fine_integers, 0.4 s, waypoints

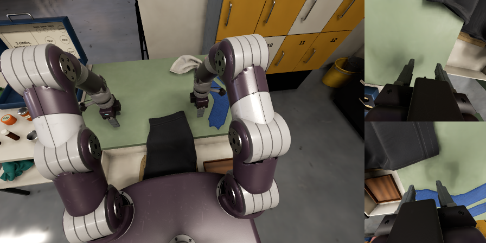R 466 -156 220, 1 0 -100, 100 0 1, 55. L 464 237 224, 1 0 -100, -100 -1 -1, 56. Base. Head -8 58. Camera 9 -10 867, 52 -7 -85, -14 -99 0
46642,-15574,21998,22124,22211,106,5547,46434,23686,22421,-22220,22058,-100,5550,0,0,0,-1414,10115

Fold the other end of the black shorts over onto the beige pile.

47032,-14228,21608,22067,22443,-144,5547,46537,21218,21922,-22473,22024,95,5550,13,2,0,-1417,10123
